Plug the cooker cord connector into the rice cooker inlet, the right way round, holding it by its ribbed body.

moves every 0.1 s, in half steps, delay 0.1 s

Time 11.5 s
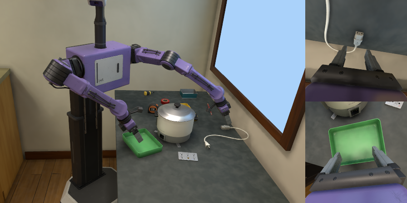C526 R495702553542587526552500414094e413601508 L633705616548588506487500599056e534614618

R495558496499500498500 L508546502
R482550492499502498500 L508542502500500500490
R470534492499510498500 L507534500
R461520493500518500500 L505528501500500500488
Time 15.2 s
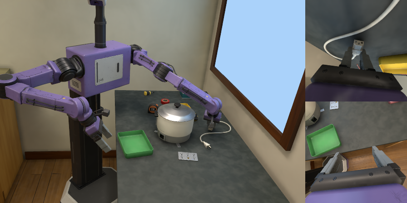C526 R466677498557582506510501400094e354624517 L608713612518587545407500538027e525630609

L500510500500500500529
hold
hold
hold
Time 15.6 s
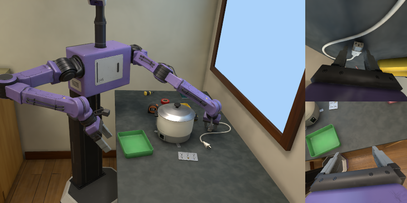C526 R466677498557582505509500400094e354624516 L608716612518587545407500537056e525631610

L500496500
L499480503e495490491
L500462504497500502500e489476488
R500500500 L501458506485500506500
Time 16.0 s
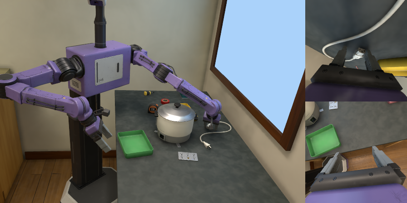C526 R466677498557582505509500400094e354624516 L608715612518587545407500537056e525631609

L502466503472502512500
L502478503463502517500
L502486503458502520500
L502486503454502520500
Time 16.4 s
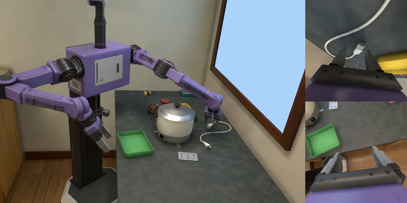C526 R466677498557582505509500400094e354625516 L608709613514593535408500538056e525624609

L500486504454502520500
L500484504454502520500
L500484504454502520500
L502482503454502520500
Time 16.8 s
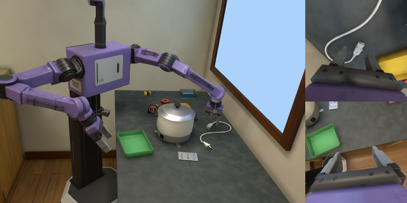C526 R466677498557582505509500400094e354625516 L608707613504599510408499539056e531615615

L500482504452502521500
L500480504452502521500
L500480504452502521500
L500478504454502520500e544498576
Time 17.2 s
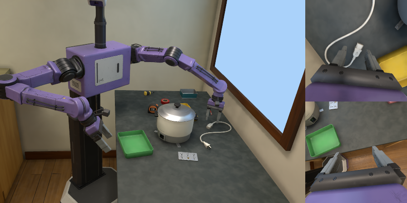C526 R466677498557582505509500400094e354625516 L608705614492599485409499540056e539609626

L501478506455502519500e542510573
L503480505459502517500
L503482505467502515500
hold
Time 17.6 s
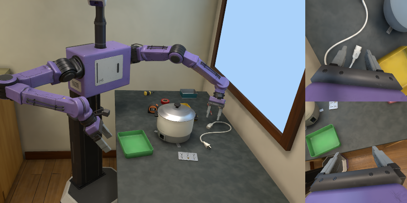C526 R466677498557582505509500400094e354625517 L609701615482590461409500542056e546610637

L499494503489500504500
hold
hold
hold
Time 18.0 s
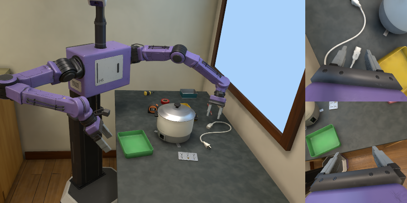C526 R466677498557582505509500400094e354625516 L609700615478586453409500542056e548611642

hold
hold
L500500500
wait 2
L501512506500508500500
L503526512500514500500
L503542521499524503500
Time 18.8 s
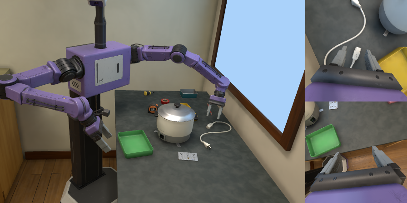C526 R466677498557582505509500400094e354625516 L609700615478586453409500542056e548611642

L505550525499528503500
L502554524498526501500
L501552518500520500500
L498546508
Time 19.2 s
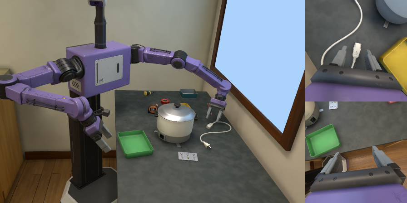C526 R466677498557582505509500400094e354625517 L609707619471585456416499555056e550623647

L496542500500504500490
L496534498
L497528495
L499518498
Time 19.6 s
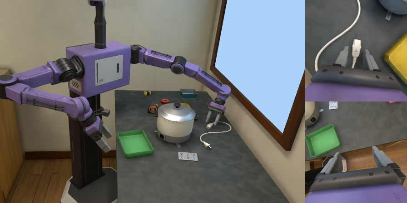C526 R466677498557582505509500400094e354625516 L609714619469585458419499559046e551631649

hold
hold
L500500500500500500488
hold
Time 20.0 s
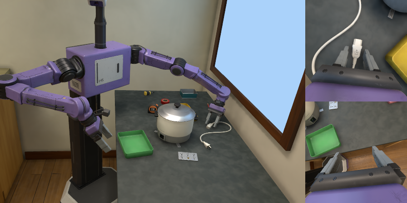C526 R466677498557582505509500400094e354625516 L609717619469585458419499558046e550633649

L500500500500500500466
hold
hold
hold
hold
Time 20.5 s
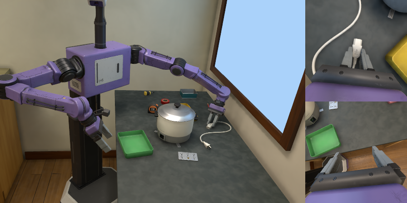C526 R466677498557582505509500400094e354625516 L609717619469585458419500558025e550633649

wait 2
Le503498510
Le506496518
Le505492525
Le506494527
Le505496529
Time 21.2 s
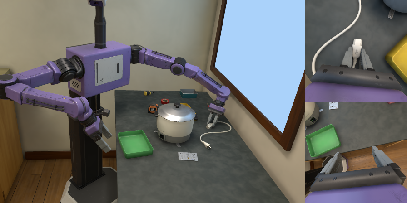C526 R466677498557582505509500400094e354625516 L609717619469585458419499558025e551633651

hold
Le504502528
Le503504529
hold
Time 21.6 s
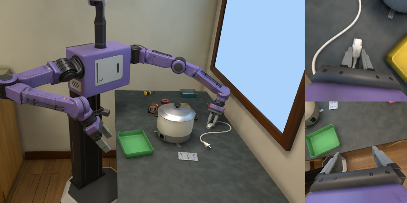C526 R466677498557582505509500400094e354625516 L609716619469585458419499558025e552632655

Le502508527
L500496500e502502527
L499470498e505474536
L497438495
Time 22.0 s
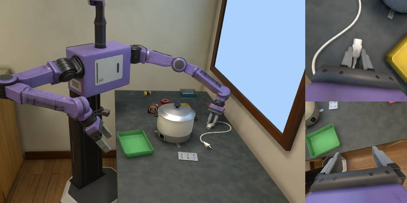C526 R466677498557582505509500400094e354625516 L609716619469585458419499558024e552633660

L495406487498506497500
L491390480499514494500
L491390473497526488500
L492394470499536482500
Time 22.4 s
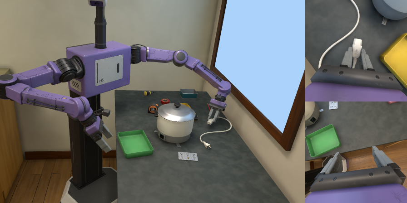C526 R467677498557582505509500400094e354625516 L608705617469585458420501560024e553622665

L494394466499542478500
L493390465498544476500
L491380461498546476500
L489372458496546477500
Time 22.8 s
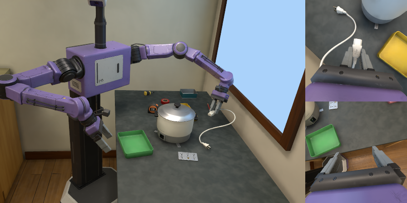C526 R467677498557582505509500400094e354625516 L607688612471588463435510575025e552610666

L486364455496546477500
L486362455498546476500
L485360453498546476500e479444484
L484360452498546476500
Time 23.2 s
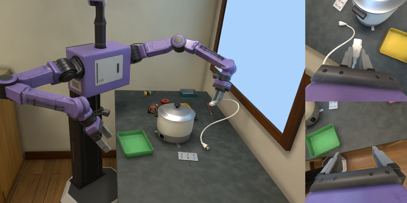C526 R466677498557582505509500400094e354625516 L605667605474591468458519589025e549599665

L481364451498546476500
L478368450495546475500
L473376449496546477500
L467382447496548477500
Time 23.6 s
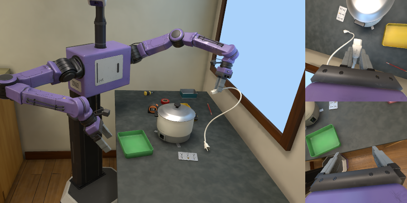C526 R466677498557582505509500400094e354625516 L603645598480594473485524596025e545591661

L462392446498546476500
L457400442499546475500
L448406433506542478500
L435410424514540480500
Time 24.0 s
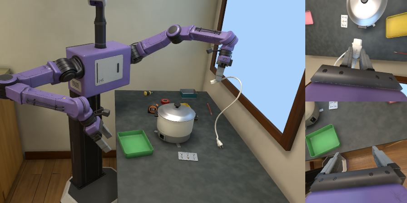C526 R467677498557582505509500400094e354625516 L597627589486596476513526596025e540584655

L423420415521538481500
L412434408524538482500
L402450407526540480500
L397464410526540480500
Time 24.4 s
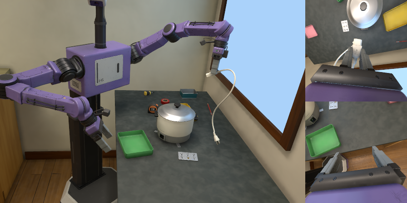C526 R467677498557582505509500400094e354625516 L586614576493599487537515592025e533581642

L393472419526540480500
L394478432524540482500e442494436
L400482447518544487500e454486464
L409484463510548494500
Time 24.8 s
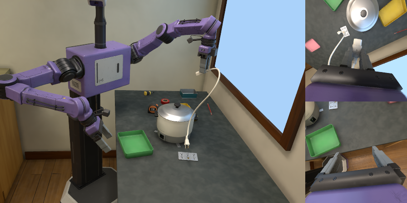C526 R466677498557582505509500400094e354625516 L569608563502600502557497582025e523579628

L420486477503550501500
L423490487500552504500
L425490497500552507500
L423492503501552506500
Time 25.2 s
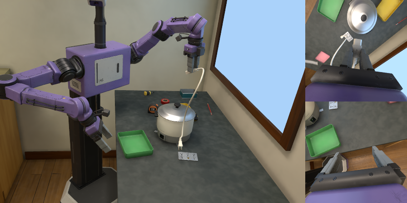C526 R466677498557582505509500400094e354625516 L555606558506600506577492564025e519575628

L423492510500552504500
L424494516500552504500
L427494522500552504500e507478552
L431494528501552506500
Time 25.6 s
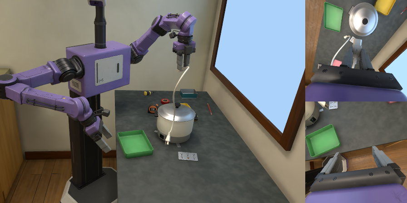C526 R466677498557582505509500400094e354625516 L543605558505600504592493539025e517570635

L435494535501552506500
L438496541501552506500
L440496551500552504500e525494564
L440498560500552504500e529498571
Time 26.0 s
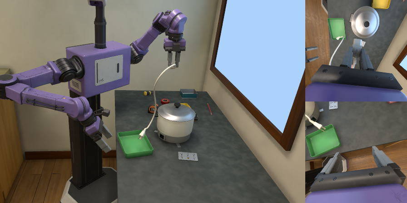C526 R466677498557582505509500400094e354625516 L532604563504600503599496511025e519567643

L444498572499552503500e532502576
L450498577499552503500e529504578
L455502582499552503500
L459506581502552503500
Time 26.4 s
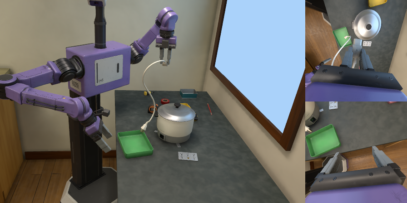C526 R466677498557582505509500400094e354625516 L523604574504600502598497481025e524567655

L460518574502552503500
L463530563504550502500
L464550549508546498500
L465570532515542494500e523522500
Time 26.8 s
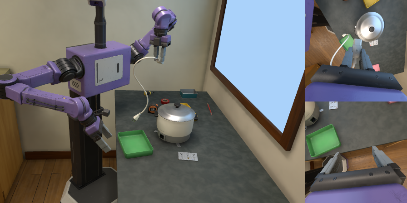C526 R466677498557582505509500400094e354625516 L516606586503600501589497454025e528569666

L466596508524534489500e513512462
L467616487529526483500e499502427
L469630467532520479500e488500400
L472636456529516478500e485508382
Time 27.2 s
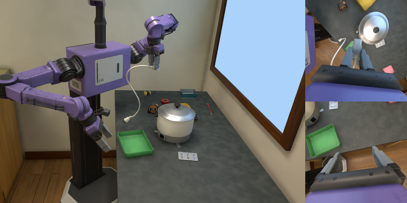C526 R467677498557582505509500400094e354625516 L511620589510599510577499437025e530571663

L478636450527516479500e485522375
L484636452526516480500e483536371
L490638450524514482500e481548372
L497638451520514484500e481560379
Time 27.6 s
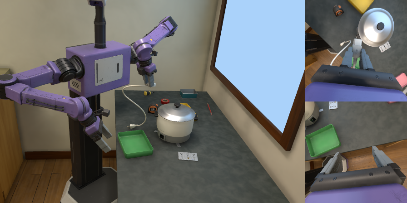C526 R466677498557582505509500400094e354625516 L507641582523594525571501430025e527573643

L504640447514510488500e489572393
L510640446e499582410
L517640446500502496500e507592424
L524640447496500498500
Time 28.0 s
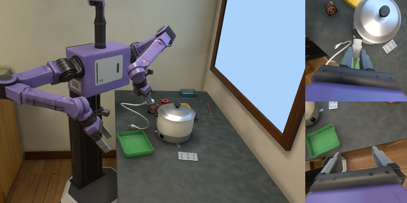C526 R466677498557582505509500400094e354625516 L507664573532589533567504426025e525584625

L530640448
L532636447495500499500e503602450
L532628451
L530614455495500499500
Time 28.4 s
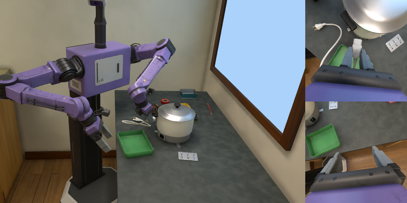C526 R466677498557582505509500400094e354625516 L511686565533589532567503426025e525599615

L526596464
L521576472496500498500
L514550480
hold
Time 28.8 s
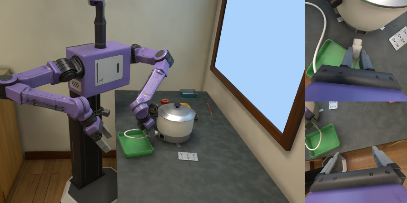C526 R466677498557582505509500400094e354625516 L515703559533589531567501426025e524612609

hold
hold
hold
L501500502
hold
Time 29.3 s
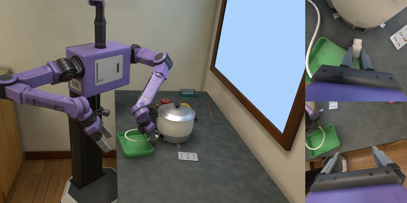C526 R466677498557582505509500400094e354625516 L515706557534589530567500426025e523614608

L505502501500498500500
L512508505500496500500e511512507
L519514510e515514510
L523518516
L523518519
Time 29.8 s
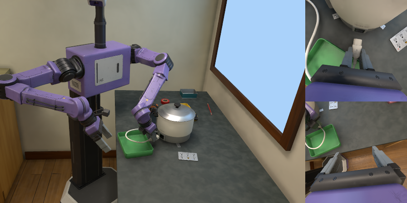C526 R466677498557582505509500400094e354625516 L517707558533589531568500427025e524616609

L521514520
L519508517
L516504516502500499500
L515504514502500496500
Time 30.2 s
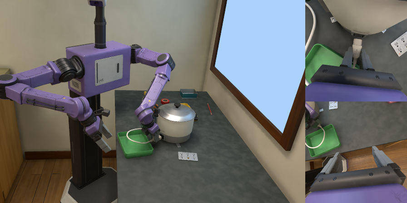C526 R466677498557582505509500400094e354625516 L521710561533589531568500427025e527616611

L514502513504500495500
L513502511504500495500
L513502511504500495500
L510502510504500495500
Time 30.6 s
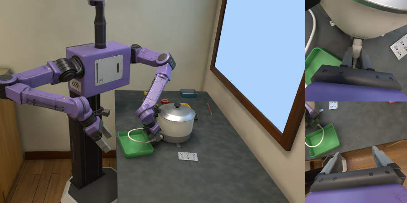C526 R466677498557582505509500400094e354625516 L523710563535588532568500427025e528616611

hold
hold
hold
L507502505502498499500
L503502501
